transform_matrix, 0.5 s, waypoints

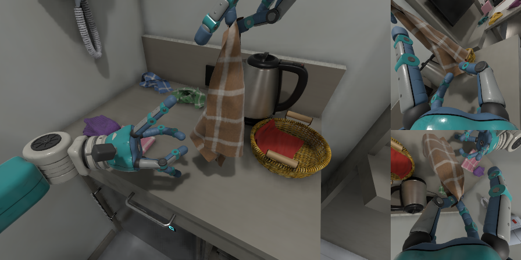R 443 24 477, 26 43 -86, 37 78 50, 0, tips 0 -6 123, 75 0 122, 0 8 123, -75 0 122. L 390 98 284, 38 -93 0, -93 -38 0, 19, tips 0 17 122, 93 0 111, 0 -15 122, -95 0 109. Base. Head 13 41. Camera 158 18 531, 73 16 -66, 22 -98 0
right matrix: -0.892 0.371 0.258 0.443 0.450 0.782 0.431 0.024 -0.042 0.500 -0.865 0.477; gripper: 0.000; thumb: 0.000 -0.006 0.123; index: 0.075 0.000 0.122; middle: 0.000 0.008 0.123; ring: -0.075 0.000 0.122
left matrix: -0.001 -0.926 0.378 0.390 -0.003 -0.378 -0.926 0.098 1.000 -0.002 -0.002 0.284; gripper: 0.019; thumb: 0.000 0.017 0.122; index: 0.093 0.000 0.111; middle: 0.000 -0.015 0.122; ring: -0.095 0.000 0.109
base: 0.000 0.000 0.000
head: 0.218 0.721

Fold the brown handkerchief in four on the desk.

right thumb: 0.000 0.003 0.118; middle: 0.000 -0.005 0.116; ring: -0.076 0.000 0.121
left matrix: -0.001 -0.926 0.378 0.387 -0.003 -0.378 -0.926 0.078 1.000 -0.002 -0.002 0.285; gripper: 0.022; thumb: 0.000 0.018 0.123; index: 0.095 0.000 0.109; middle: 0.000 -0.018 0.123; ring: -0.096 0.000 0.109
head: 0.221 0.722
